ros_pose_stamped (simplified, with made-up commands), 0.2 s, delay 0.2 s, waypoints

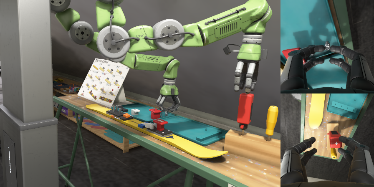R 474 -465 1110, -2 2 -100, 96 27 -1, 61, tips 18 -38 146, 18 39 146, -18 39 146, -18 -39 146. L 605 -1 891, 1 0 -100, 92 -39 1, 11, tips 18 13 131, 18 -14 131, -18 -15 130, -18 14 130. Base. Camera -359 -856 1249, 65 73 -20, 75 -66 4
right_pose: {position: {x: 0.4745, y: -0.4646, z: 1.1105}, orientation: {x: -0.606, y: -0.795, z: -0.001, w: 0.012}}
right_gripper: {position: 0.0613}
right_thumb: {thumb_x: 0.0179, thumb_y: -0.0383, thumb_z: 0.1462}
right_index: {index_x: 0.0184, index_y: 0.0389, index_z: 0.1464}
right_middle: {middle_x: -0.0184, middle_y: 0.0386, middle_z: 0.1461}
right_ring: {ring_x: -0.0184, ring_y: -0.0389, ring_z: 0.1460}
left_pose: {position: {x: 0.6054, y: -0.0012, z: 0.8913}, orientation: {x: 0.832, y: 0.554, z: 0.003, w: 0.002}}
left_gripper: {position: 0.0110}
left_thumb: {thumb_x: 0.0181, thumb_y: 0.0133, thumb_z: 0.1309}
left_index: {index_x: 0.0184, index_y: -0.0137, index_z: 0.1308}
left_middle: {middle_x: -0.0184, middle_y: -0.0146, middle_z: 0.1302}
left_ring: {ring_x: -0.0184, ring_y: 0.0140, ring_z: 0.1304}
base: {forward: 0.0000, left: 0.0000, turn_left: 0.000}

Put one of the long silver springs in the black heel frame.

right_pose: {position: {x: 0.4747, y: -0.4647, z: 1.1102}, orientation: {x: -0.601, y: -0.799, z: -0.004, w: 0.015}}
right_gripper: {position: 0.0621}
right_thumb: {thumb_x: 0.0179, thumb_y: -0.0391, thumb_z: 0.1461}
right_index: {index_x: 0.0184, index_y: 0.0403, index_z: 0.1463}
right_middle: {middle_x: -0.0184, middle_y: 0.0399, middle_z: 0.1461}
right_ring: {ring_x: -0.0184, ring_y: -0.0391, ring_z: 0.1460}
left_pose: {position: {x: 0.6058, y: -0.0014, z: 0.8916}, orientation: {x: 0.830, y: 0.558, z: 0.006, w: -0.002}}
left_gripper: {position: 0.0114}
left_thumb: {thumb_x: 0.0181, thumb_y: 0.0150, thumb_z: 0.1301}
left_index: {index_x: 0.0184, index_y: -0.0126, index_z: 0.1301}
left_middle: {middle_x: -0.0184, middle_y: -0.0065, middle_z: 0.1303}
left_ring: {ring_x: -0.0184, ring_y: 0.0058, ring_z: 0.1305}
base: {forward: -0.0002, left: -0.0003, turn_left: 0.000}
